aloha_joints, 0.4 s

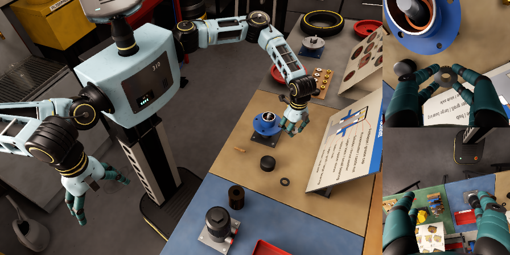R joints 25 123 -3 124 -51 92 116, 318 -352 394, 0 0 -100, 0 100 0, 112, tips 19 -66 131, 19 66 131, -19 66 131, -19 -66 131. L joints 83 59 -99 90 -94 74 102, 502 330 112, 1 0 -100, 33 94 0, 20, tips 19 17 131, 19 -19 131, -19 -20 131, -19 19 131. Torso joints 831. Base. Camera 736 -374 951, -51 42 -75, 74 66 -13
[1.448, 1.036, -1.732, 1.565, -1.640, 1.293, 1.777, 0.18, 0.019, 0.017, 0.131, 0.019, -0.019, 0.131, -0.019, -0.020, 0.131, -0.019, 0.019, 0.131, 0.433, 2.149, -0.055, 2.161, -0.897, 1.608, 2.027, 1.00, 0.019, -0.066, 0.131, 0.019, 0.066, 0.131, -0.019, 0.066, 0.131, -0.019, -0.066, 0.131, 0.831, 0.000, 0.000, 0.000]

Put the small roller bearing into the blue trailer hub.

[1.621, 1.313, -1.731, 1.978, -1.602, 1.461, 1.898, 0.05, 0.019, 0.005, 0.126, 0.019, -0.001, 0.124, -0.019, -0.002, 0.124, -0.019, 0.001, 0.123, 0.432, 2.149, -0.055, 2.161, -0.898, 1.607, 2.028, 1.00, 0.019, -0.066, 0.131, 0.019, 0.066, 0.131, -0.019, 0.066, 0.131, -0.019, -0.066, 0.131, 0.832, 0.000, 0.000, 0.000]
